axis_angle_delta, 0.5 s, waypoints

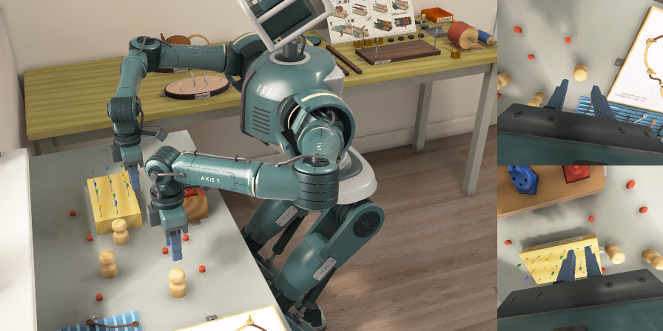R 458 8 112, -1 -1 -100, 0 100 -1, 18. L 427 322 131, 0 -1 -100, -2 100 -1, 44. Base. Camera 588 1346 970, -26 -81 -53, -95 33 -2

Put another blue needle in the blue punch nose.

right position: 5.7 2.3 -1.8; rotation: 0.26 -0.78 0.57 0.7
left position: 0.0 0.0 0.1; rotation: 0.41 -0.52 -0.75 0.3
base: 0.0 0.0 0.0
